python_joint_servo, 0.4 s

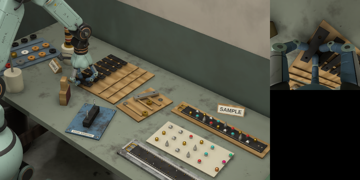R joints 10 14 117 3 38 -17, 389 -70 15, -1 0 -100, 100 8 -1, 28, tips 0 -26 132, 16 11 132, -18 11 132. Torso joints 147. Base. Camera -756 -1236 1133, 65 49 -58, 62 -78 2
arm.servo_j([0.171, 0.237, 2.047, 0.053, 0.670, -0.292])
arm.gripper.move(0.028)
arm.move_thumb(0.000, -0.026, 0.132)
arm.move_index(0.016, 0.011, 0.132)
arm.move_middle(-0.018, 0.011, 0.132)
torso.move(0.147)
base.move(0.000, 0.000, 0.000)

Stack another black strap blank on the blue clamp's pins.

arm.servo_j([0.204, 0.150, 2.015, 0.056, 0.791, -0.268])
arm.gripper.move(0.012)
arm.move_thumb(0.000, -0.021, 0.130)
arm.move_index(0.014, 0.007, 0.130)
arm.move_middle(-0.015, 0.008, 0.130)
